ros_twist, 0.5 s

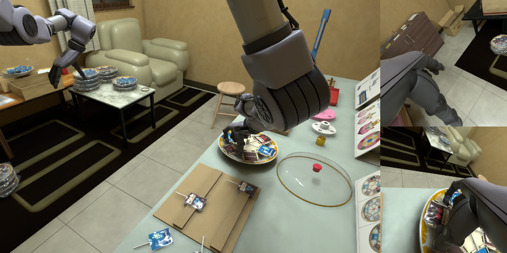R 307 -422 48, 0 7 -100, 97 25 1, 30, tips 15 16 109, 24 78 109, 5 43 74, -11 40 66, -27 38 59. L 568 236 210, 8 -2 -100, 49 -87 6, 96, tips 15 12 123, 26 -105 124, 5 -106 125, -16 -106 122, -40 -102 103. Base. Camera -368 -214 572, 84 -5 -54, -5 -100 3

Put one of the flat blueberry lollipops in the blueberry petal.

right_twist: {linear: {x: -0.105, y: -0.005, z: 0.071}, angular: {x: -0.07, y: 0.06, z: 1.34}}
right_gripper: {position: 0.030}
right_thumb: {thumb_x: 0.000, thumb_y: 0.000, thumb_z: 0.000}
right_index: {index_x: 0.000, index_y: 0.000, index_z: 0.000}
right_middle: {middle_x: 0.000, middle_y: 0.000, middle_z: 0.000}
right_ring: {ring_x: 0.000, ring_y: 0.000, ring_z: 0.000}
right_little: {little_x: 0.000, little_y: 0.000, little_z: 0.000}
left_twist: {linear: {x: 0.000, y: 0.000, z: 0.000}, angular: {x: 0.00, y: 0.00, z: 0.00}}
left_gripper: {position: 0.096}
left_thumb: {thumb_x: 0.000, thumb_y: 0.000, thumb_z: 0.000}
left_index: {index_x: 0.000, index_y: 0.000, index_z: 0.000}
left_middle: {middle_x: 0.000, middle_y: 0.000, middle_z: 0.000}
left_ring: {ring_x: 0.000, ring_y: 0.000, ring_z: 0.000}
left_little: {little_x: 0.000, little_y: 0.000, little_z: 0.000}
cmd_vel: {linear: {x: 0.000, y: 0.000}, angular: {z: 0.000}}
